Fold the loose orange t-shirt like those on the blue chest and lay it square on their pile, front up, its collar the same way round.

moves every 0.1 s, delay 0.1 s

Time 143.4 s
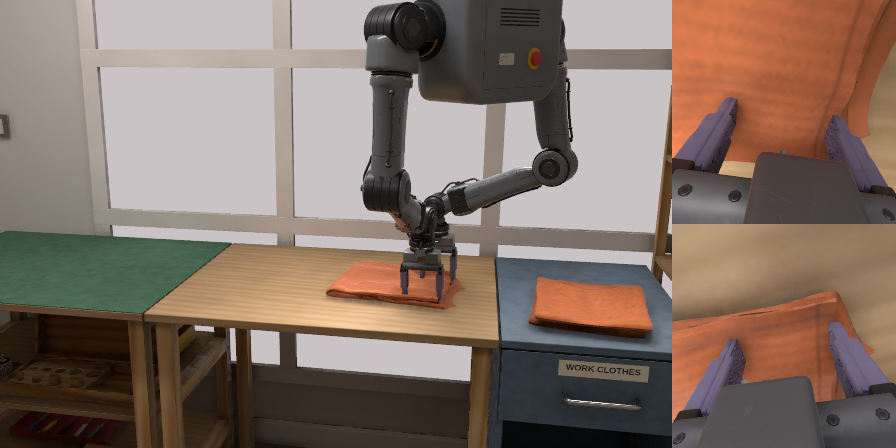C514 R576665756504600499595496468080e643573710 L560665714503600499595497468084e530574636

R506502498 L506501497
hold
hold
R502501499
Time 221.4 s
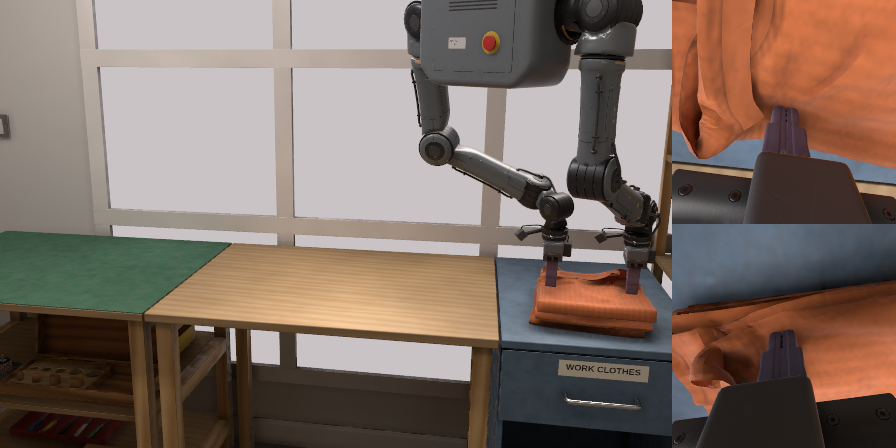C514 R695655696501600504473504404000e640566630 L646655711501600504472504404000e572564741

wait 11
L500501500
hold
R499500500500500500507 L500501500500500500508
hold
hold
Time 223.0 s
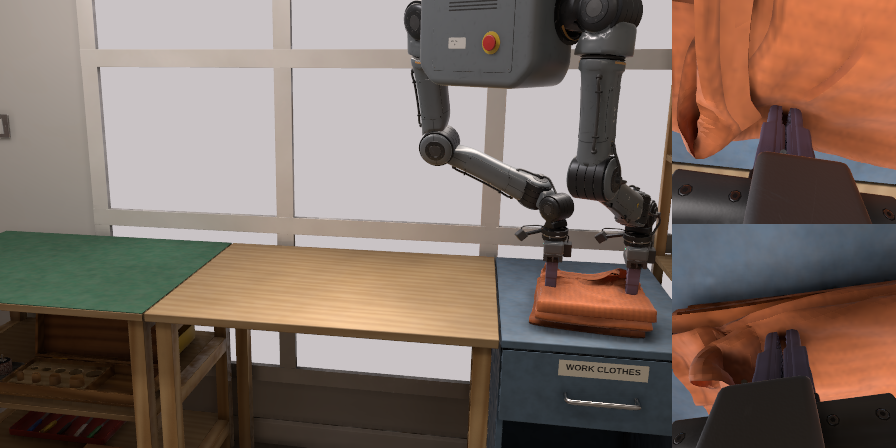C514 R695655696501600504473504404007e640566630 L646655711501600504472504404006e572564741

R500501500
R500501500500500500509 L499501500500500500509
R501500501 L500501501
R501501503500500500508 L500501503500500500508
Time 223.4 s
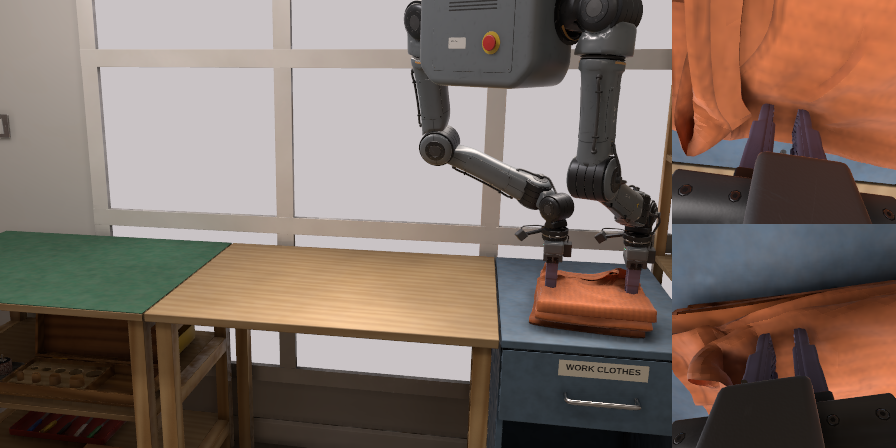C514 R695655697501600504473504404022e640566630 L646655711501600504472504404022e572564741

R501501504 L501501504
R501501504500500500508 L501501505500500500508
R501500505 L501501506
R501501505500500500508 L501501505500500500508
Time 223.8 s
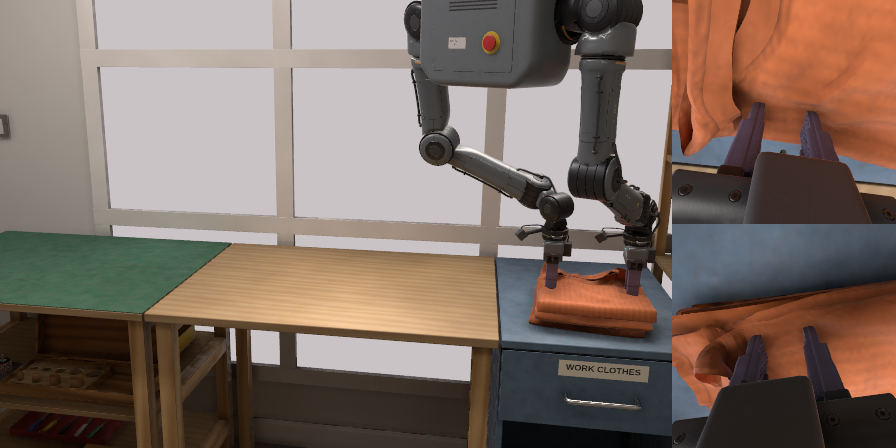C514 R695655698501600504473504404038e641566631 L647655713501600504472504404037e572563742

R501501505 L501501505
R501500505500500500509 L501501505500500500509
R501500506 L501501506
R501501505500500500508 L501502506500500500508
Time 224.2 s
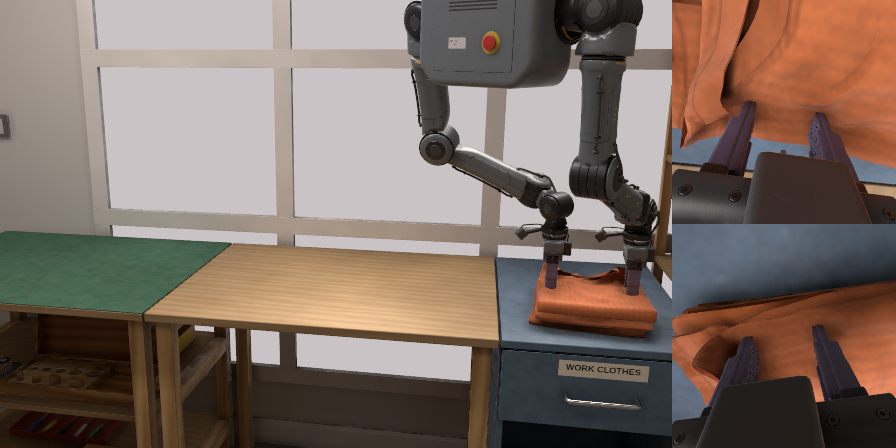C514 R696655700501600504472504404054e642566633 L647655714501600504472504404054e572563742

R501501505 L501502506
R501501505500500500508 L501501506500500500508
R501500506 L501502507
R501501505500500500509 L501502506501500500509
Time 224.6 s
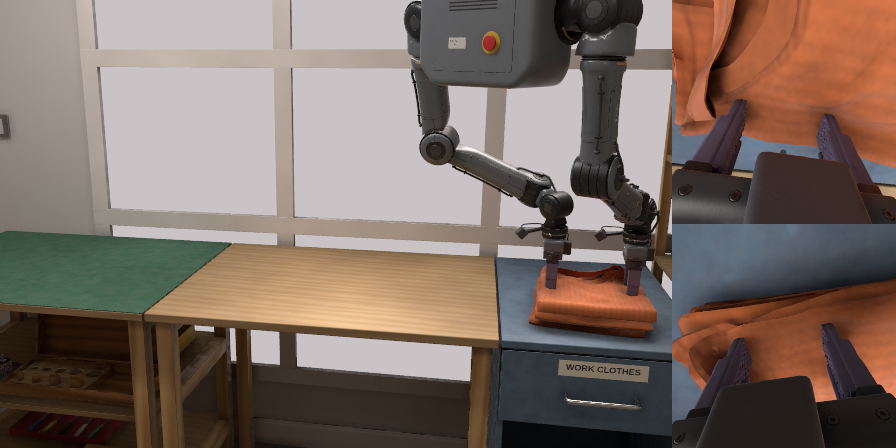C514 R696655702501600503472504404070e643566634 L648655716501600503472503404069e572563743

R501501505 L501502506
R501501505501500500508 L501502505500500500508
R501500506 L501501506
R501501505500500500508 L501501505501500500508
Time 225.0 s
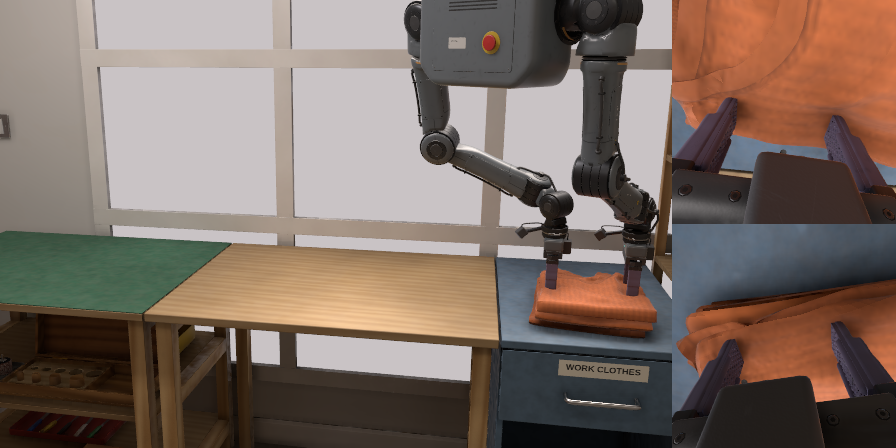C514 R697655704501600504472504404086e644566636 L648655718501600503472504404086e573563743

R501501505 L501501506
R500501505 L501501506
R501500505 L501501507
R501500507 L502501508
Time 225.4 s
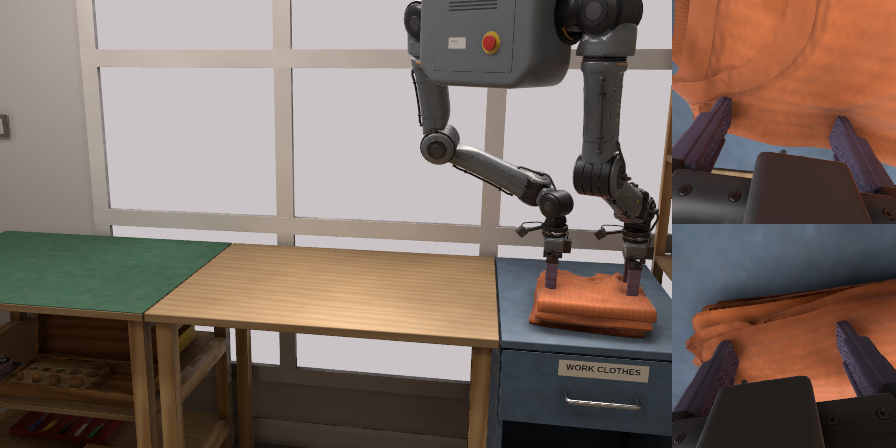C514 R697655705501600503472503404094e646566637 L649655720501600503472504404094e573563744

hold
R500501503
hold
hold
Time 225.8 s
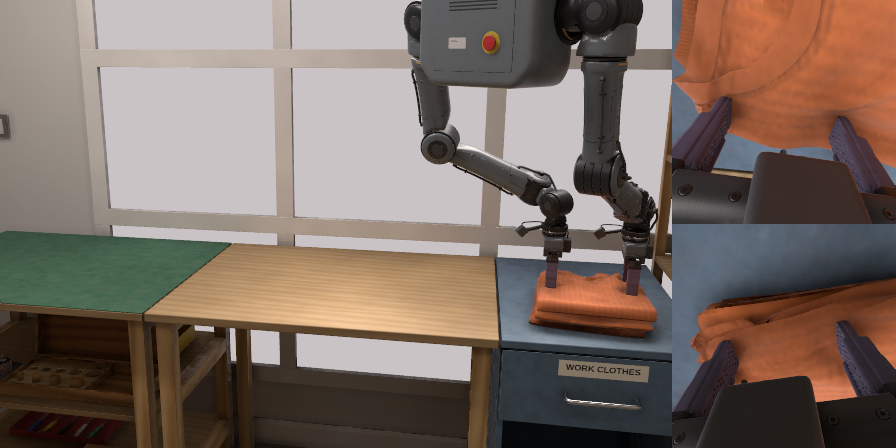C514 R698655706501600503472503404094e646565638 L649655721501600503472504404094e573563744

hold
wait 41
Le509496510
Le516492518
Le519491519
